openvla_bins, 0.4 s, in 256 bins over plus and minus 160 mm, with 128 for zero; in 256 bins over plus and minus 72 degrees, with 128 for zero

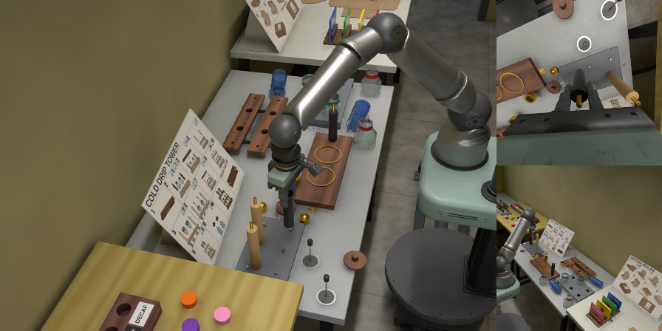R 103 85 1419, 8 74 67, -53 60 -60, 28. Camera 1217, -8 -74 -67

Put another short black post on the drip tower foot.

161 75 169 126 111 112 0
